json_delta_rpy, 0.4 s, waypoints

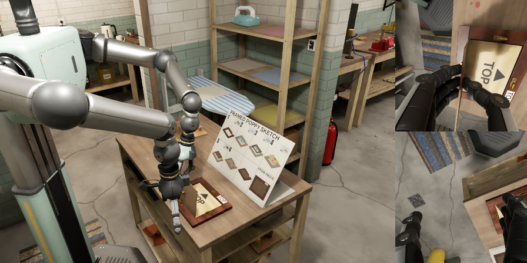R 525 -196 200, -1 0 -100, -36 93 0, 126, tips 0 -75 145, 23 74 147, 0 74 147, -23 74 147. L 490 65 137, -17 -20 -97, 72 65 -26, 0, tips 0 9 145, 23 -6 146, 0 -7 147, -23 -7 146. Base. Camera 751 -869 878, -17 86 -48, 99 16 -5

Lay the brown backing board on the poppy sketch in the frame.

{"right": {"position": {"x": -0.1, "y": 0.2, "z": 0.2}, "rotation": {"roll": -0.1, "pitch": 0.0, "yaw": 0.0}}, "left": {"position": {"x": 6.0, "y": 5.6, "z": -2.3}, "rotation": {"roll": -2.2, "pitch": 3.3, "yaw": -0.1}, "thumb": {"thumb_x": 0.0, "thumb_y": 1.0, "thumb_z": 0.0}, "index": {"index_x": 0.0, "index_y": -1.0, "index_z": 0.0}, "middle": {"middle_x": 0.0, "middle_y": -1.0, "middle_z": 0.0}, "ring": {"ring_x": 0.0, "ring_y": -1.0, "ring_z": 0.0}}}
